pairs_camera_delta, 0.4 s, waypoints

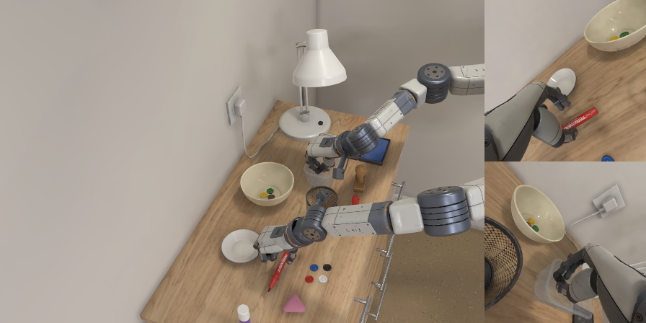R 219 15 1401, 11 50 86, -86 -38 33, 10, tips 15 33 124, 24 59 126, 7 57 125, -10 43 56, -22 42 51. L 90 235 1231, 10 71 69, 90 24 -38, 41, tips 15 -19 124, 24 -74 125, 6 -75 125, -10 -40 66, -21 -40 59. Camera 1942, -10 -72 -69

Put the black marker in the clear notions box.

R: position x=+0 y=+0 z=+0 rotation rx=+0.0 ry=+0.0 rz=+0.1 grip=+14 thumb thumb_x=+0 thumb_y=-8 thumb_z=+0 index index_x=+0 index_y=+9 index_z=-1 middle middle_x=+0 middle_y=+10 middle_z=+0 ring ring_x=+0 ring_y=+0 ring_z=+1 little little_x=+1 little_y=-1 little_z=+1 | L: position x=+0 y=+0 z=+0 grip=-1 thumb thumb_x=+0 thumb_y=-1 thumb_z=-1 ring ring_x=+0 ring_y=+0 ring_z=+0 little little_x=+0 little_y=+0 little_z=+0
